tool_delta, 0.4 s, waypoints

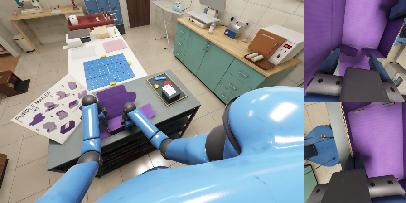R -190 783 352, -24 96 -11, -42 -1 91, 7. L -339 734 381, 7 100 -2, 44 -5 -90, 80. Base. Camera 818, 0 80 60, 100 0 0

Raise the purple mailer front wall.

R498501505500500503493 L500507506500500500499 B500500500
